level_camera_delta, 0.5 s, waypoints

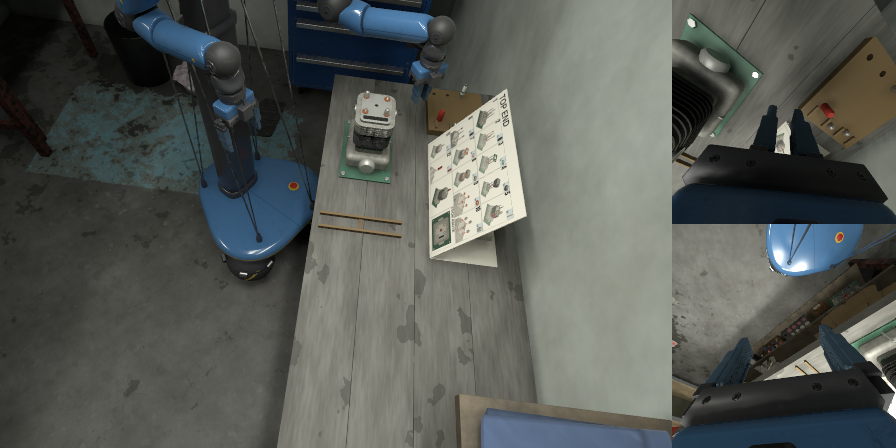R -179 853 769, 8 99 -6, 60 0 80, 94. L 332 903 1010, 0 100 0, 91 0 41, 22. Base. Camera 1046, 7 86 51, 100 -8 0

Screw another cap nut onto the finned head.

R498500500500500500500 L498499500500500500500 B542525499
